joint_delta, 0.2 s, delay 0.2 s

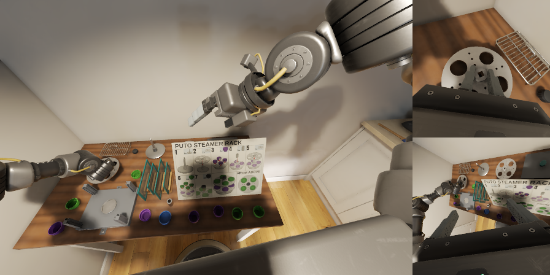R joints 123 34 -76 144 -68 6 22, 395 -78 1301, 39 50 -77, 27 -87 -42, 110. L joints 75 42 -119 81 -40 -53 -13, 621 485 866, 55 50 -67, 67 -74 0, 27. Torso joints 841. Base. Camera 129 -14 1536, 67 -12 -73, -18 -98 0

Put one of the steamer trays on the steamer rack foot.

R501499500502500499503500 L601580464642583521328493 B500500500
